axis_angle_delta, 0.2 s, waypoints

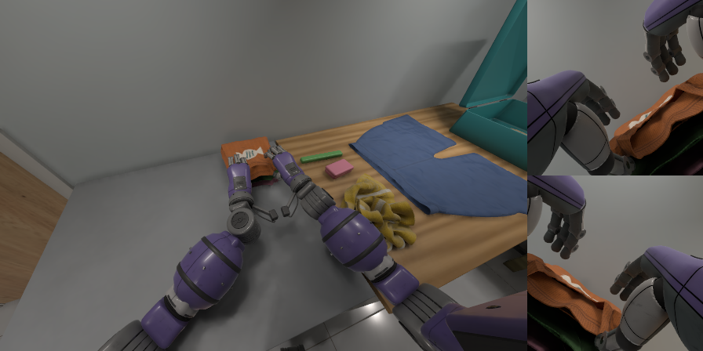R 608 -130 858, 77 21 -61, 57 22 79, 52, tips 15 13 125, 21 81 126, 4 81 126, -13 81 121. L 593 -23 857, 79 4 -61, -61 5 -79, 52, tips 15 -13 124, 21 -81 125, 4 -81 126, -13 -81 122. Base. Head -11 47. Camera 173 -16 1284, 67 -14 -73, -20 -98 0

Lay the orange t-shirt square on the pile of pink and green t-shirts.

right position: -0.6 -0.2 -0.1; rotation: -0.53 0.85 -0.02 0.7; gripper: 5.4; thumb: 0.0 0.0 0.0; index: 0.0 0.0 0.0; middle: 0.0 -0.1 0.0
left position: -0.6 0.0 0.0; rotation: -0.55 0.83 0.00 0.7; gripper: 5.3; thumb: 0.0 0.0 0.0; index: 0.0 0.0 0.0; middle: 0.0 0.1 0.0; ring: 0.0 0.0 0.0
base: 0.0 0.0 0.0
head: 0.1 0.0
